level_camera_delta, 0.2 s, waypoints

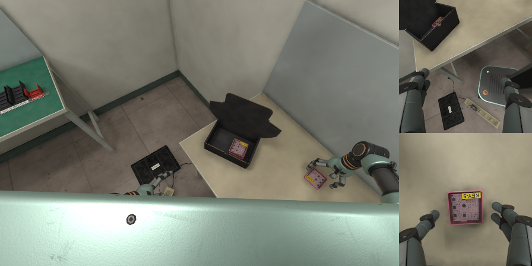R 558 781 190, -11 99 -9, -63 0 77, 97, tips 0 -58 146, 12 56 147, -12 56 147. L -118 692 105, 59 76 28, 14 25 -96, 126, tips 0 75 145, 12 -74 147, -12 -74 146. Base. Head 2 62. Camera 1629, 0 88 47, 100 0 0

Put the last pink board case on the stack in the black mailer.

R498530500500498500501t500500500i500500500m500500500 L500500500499501499500t500499500i500500499m500500500 B500500500
